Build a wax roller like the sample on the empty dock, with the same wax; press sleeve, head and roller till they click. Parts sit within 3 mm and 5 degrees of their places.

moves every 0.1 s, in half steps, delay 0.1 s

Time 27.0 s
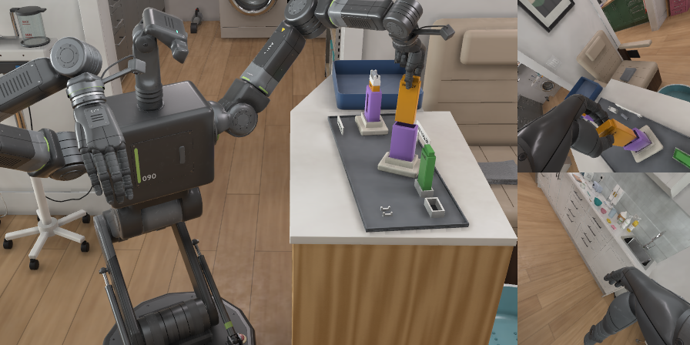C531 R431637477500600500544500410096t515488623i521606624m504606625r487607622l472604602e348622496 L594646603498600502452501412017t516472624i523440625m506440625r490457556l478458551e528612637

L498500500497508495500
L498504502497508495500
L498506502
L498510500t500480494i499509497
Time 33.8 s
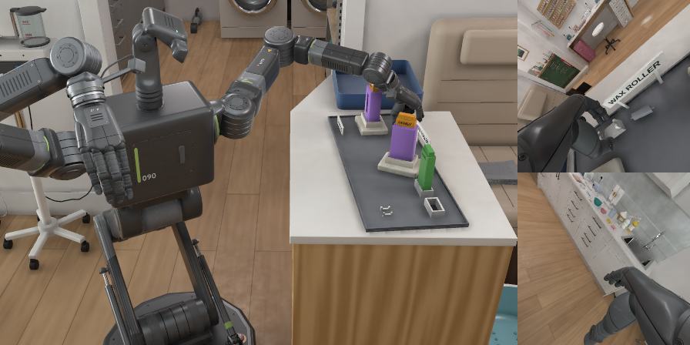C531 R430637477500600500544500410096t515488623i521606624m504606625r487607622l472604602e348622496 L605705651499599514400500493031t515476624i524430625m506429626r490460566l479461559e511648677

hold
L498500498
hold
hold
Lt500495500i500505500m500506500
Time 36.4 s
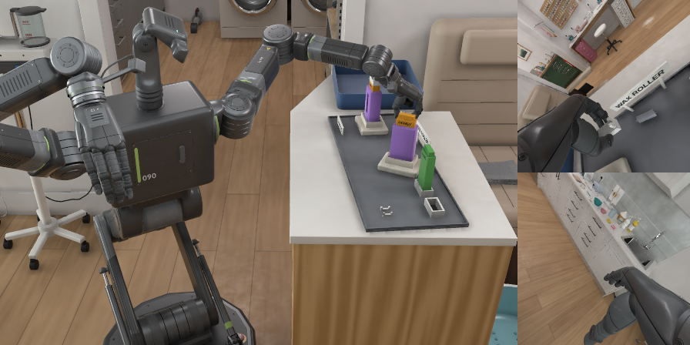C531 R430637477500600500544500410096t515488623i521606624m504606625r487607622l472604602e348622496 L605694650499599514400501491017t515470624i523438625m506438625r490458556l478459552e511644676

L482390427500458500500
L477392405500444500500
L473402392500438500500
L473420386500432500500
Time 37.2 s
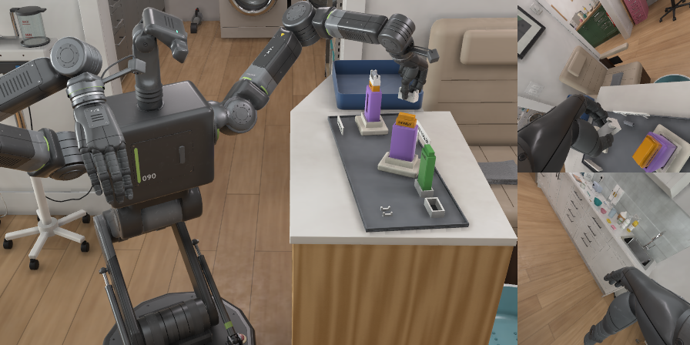C531 R431637477500600500544500410096t515488623i521606624m504606625r487607622l472604602e348622496 L596661614490599509434500425017t515470624i524438625m506438626r490458556l478458551e529617643

L484508441500466500500
L490512469500480500500
hold
hold
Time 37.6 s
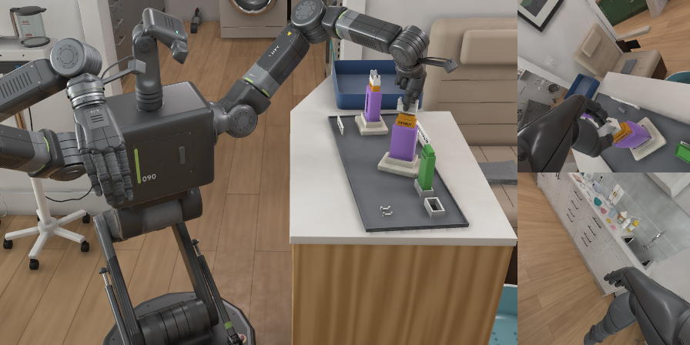C531 R431637477500600500544500410096t515488623i521606624m504606625r487607622l472604602e348622496 L594663603488599508452501413017t515470624i524438625m506438626r490458556l478458551e533615635

hold
hold
hold
hold
L496498499
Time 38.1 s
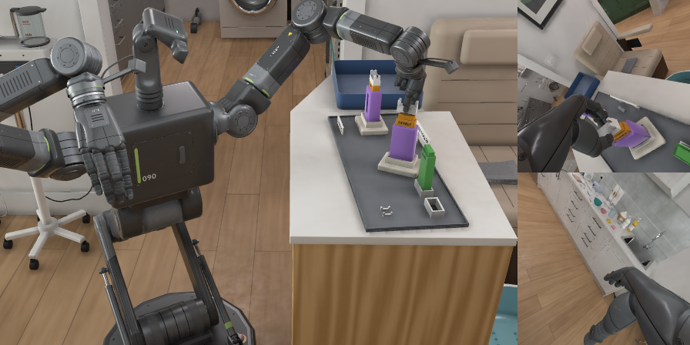C531 R431637477500600500544500410096t515488623i521606624m504606625r487607622l472604602e348622496 L594663603488599507452500412017t515470624i524438625m506438626r490458556l478458551e533615635

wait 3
L500500502502500502500
L500504502505502505500
L500508502e502496490
L498508500e496490491
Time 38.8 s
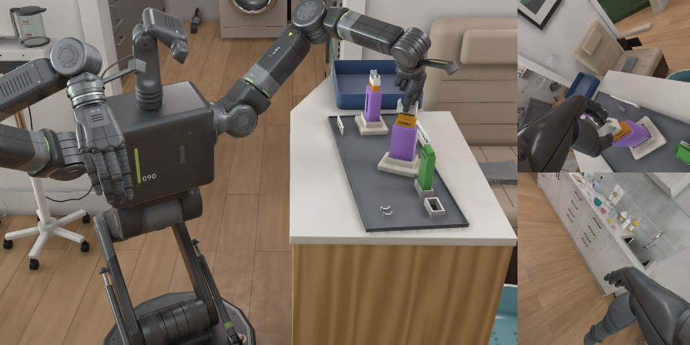C531 R431637477500600500544500410096t515488623i521606624m504606625r487607622l472604602e348622496 L594664603486599508452501412017t515470624i524438625m506438626r490458556l478458551e533615634

L498506500e493488492
L498506500e493490492
L498506500
L498504500
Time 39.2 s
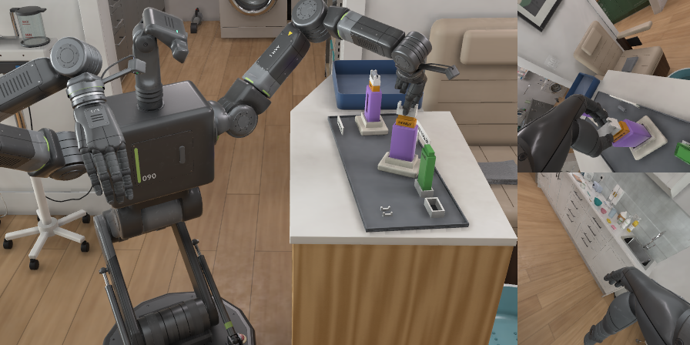C531 R430637477500600500544500410096t515488623i521606624m504606625r487607622l472604602e348622496 L594666603486599509451501413017t515470624i524438625m506438626r490458556l478458551e532613632

hold
hold
L498516500t502476491i498512496m499512494r500499500
L498530500t502475491m499513494
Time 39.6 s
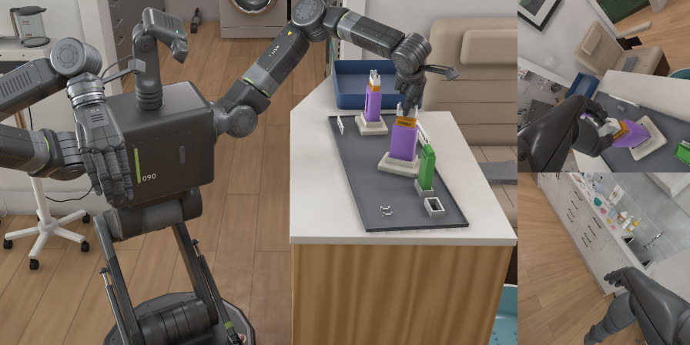C531 R430637477500600500544500410096t515488623i521606624m504606625r487607622l472604602e348622496 L594666603486599509451501413017t515470624i523438625m506438626r490458556l478458551e532613632

L498534502t503474491i498513496
L498534502
L498532502
hold
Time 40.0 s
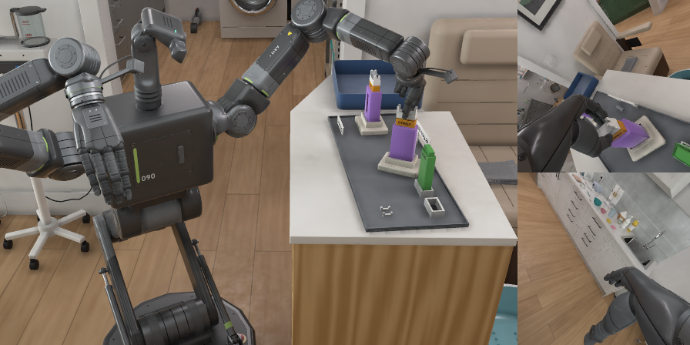C531 R430637477500600500544500410096t515488623i521606624m504606625r487607622l472604602e348622496 L594669603487599509452502413016t515470624i523438625m506439625r490457556l478458551e533614633

hold
L500510500t502480493i499510496m500510496
L500500500t501493498i500503499m500504499
L500498502t500501500i500499500m500499500
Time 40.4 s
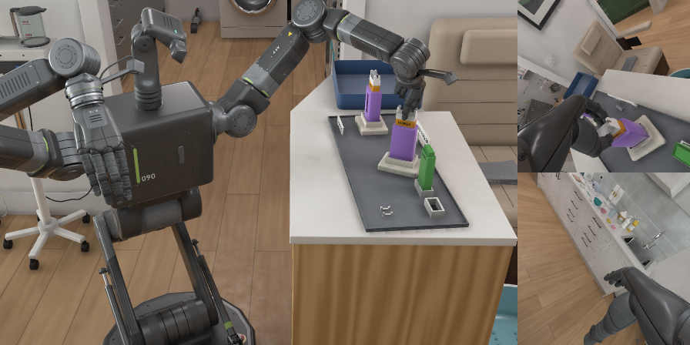C531 R430637477500600500544500410096t515488623i521606624m504606625r487607622l472604602e348622496 L594669603486599509452501413017t515471624i524438625m507439625r490457556l478458551e533614633

L498498502t500501500
Lt500501500i500498500m500498500
L496496499t500501500i500497500m500498500
L498486500t500505500i500493500m500493500r500501501l500501501
L498472500t500511500i500488500m500488500r500500503
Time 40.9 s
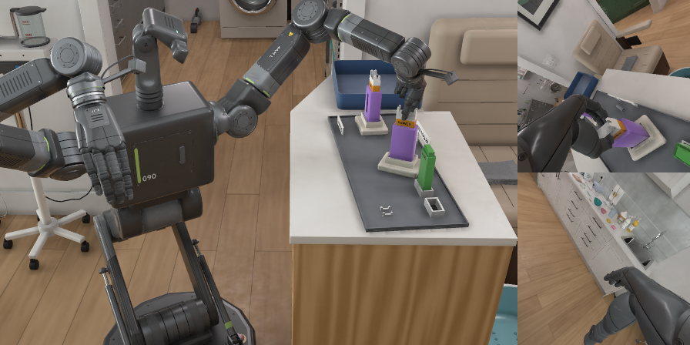C531 R431637477500600500544500410096t515488623i521606624m504606625r487607622l472604602e348622496 L594669603486599509451501413022t515473624i523436625m506436625r490457556l478458551e533614633

L498454500t500515500i500485500m500484500r500502506l501502505
L498444502t500517500i500483500m500483500r500501503l501501504
L503452515499502494500t500517500i500483500m500483500r500503504l501502504
L513472533499504487500t500514500i500486500m500486500r500502504l501501503
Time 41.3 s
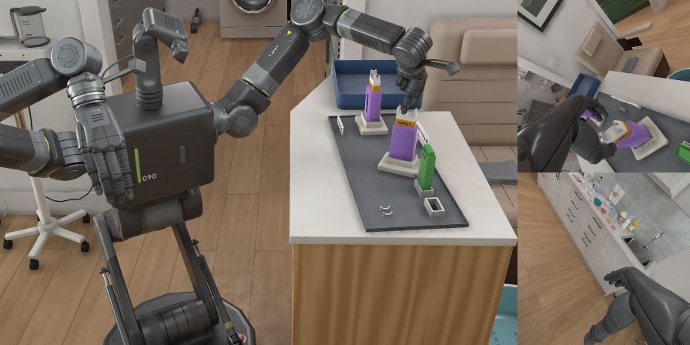C531 R431637477500600500544500410096t515488623i521606624m504606625r487607622l472604602e348622496 L594661604486599509451501413054t515488624i523419626m506419625r490459561l479460555e531612632

L526488561496506479500
L536496581495506473500m500496500l500500502e470512565
L544500595494508468500r500499501
L544504601495508466500r500499501l500500501e468538585
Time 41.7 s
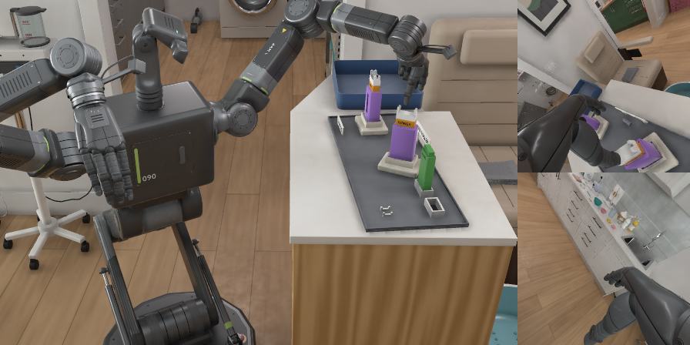C531 R431637477500600500544500410096t515488623i521606624m504606625r487607622l472604602e348622496 L599658614498600507449505414082t514502624i524405626m506405625r490461565l479461558e527613641

L544522601495508464500e472558594
L543544597495508464500r500500501e472562586
L537572577496508471500e474554566
L527592557496506479500
